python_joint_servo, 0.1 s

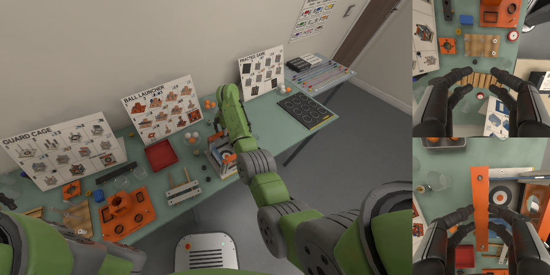R joints -8 20 46 36 135 127 -63, 610 -121 161, 1 0 -100, -89 -45 0, 19, tips 19 -18 146, 18 18 146, -18 18 146, -18 -18 146. L joints 70 -5 89 33 71 -160 28, 232 618 284, 0 -1 -100, -89 -46 0, 30, tips 18 23 146, 18 -23 147, -18 -23 147, -18 23 146. Torso joints 813. Base. Camera 106 -2 830, 58 -4 -81, -6 -100 0
right.servo_j([-0.141, 0.347, 0.810, 0.620, 2.357, 2.209, -1.105])
right.gripper.move(0.019)
right.move_thumb(0.019, -0.018, 0.146)
right.move_index(0.018, 0.018, 0.146)
right.move_middle(-0.018, 0.018, 0.146)
right.move_ring(-0.018, -0.018, 0.146)
left.servo_j([1.229, -0.083, 1.551, 0.573, 1.243, -2.799, 0.488])
left.gripper.move(0.030)
left.move_thumb(0.018, 0.023, 0.146)
left.move_index(0.018, -0.023, 0.147)
left.move_middle(-0.018, -0.023, 0.147)
left.move_ring(-0.018, 0.023, 0.146)
torso.move(0.813)
base.move(0.000, 0.000, 0.000)

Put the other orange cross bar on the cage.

right.servo_j([-0.142, 0.338, 0.808, 0.626, 2.361, 2.204, -1.101])
right.gripper.move(0.005)
right.move_thumb(0.019, 0.005, 0.134)
right.move_index(0.018, -0.016, 0.128)
right.move_middle(-0.018, -0.016, 0.128)
right.move_ring(-0.018, 0.016, 0.128)
left.servo_j([1.229, -0.084, 1.553, 0.573, 1.243, -2.800, 0.489])
left.gripper.move(0.031)
